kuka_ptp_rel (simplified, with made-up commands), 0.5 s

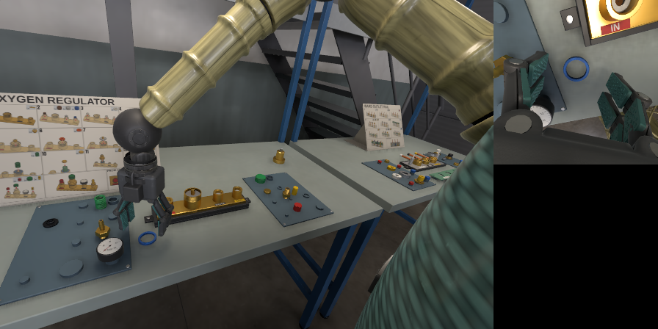R joints 122 -1 44 104 -57 -43 120, 627 146 936, -1 0 -100, -68 -74 0, 80. Torso joints 700. Camera 181 255 1334, 66 -60 -45, -61 -78 14

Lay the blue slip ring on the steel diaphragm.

PTP_REL {A1 -0.39, A2 -0.35, A3 -0.49, A4 -0.18, A5 -0.15, A6 0.59, A7 0.04}
